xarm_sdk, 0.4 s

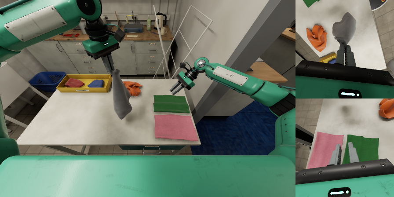R 550 -160 1056, -25 64 -73, 95 29 -7, 20. L 500 161 1261, 0 0 -100, -79 61 0, 4. Base. Head 0 52. Camera 131 -1 1517, 62 0 -79, 0 -100 0
right.set_servo_cartesian([550.3, -159.7, 1055.8, -174.3, -43.1, 102.9])
right.set_gripper_position(151)
left.set_servo_cartesian([500.0, 161.3, 1260.8, -180.0, 0.1, -127.8])
left.set_gripper_position(33)
base.move(0.0, 0.0, 0.0)
head.move(-0.1, 51.6)

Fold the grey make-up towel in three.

right.set_servo_cartesian([553.0, -127.0, 1058.6, -172.8, -52.7, 105.2])
left.set_servo_cartesian([500.5, 158.7, 1260.7, -180.2, 0.1, -144.4])
left.set_gripper_position(0)
base.move(0.0, -0.2, 0.0)
head.move(0.0, 51.6)
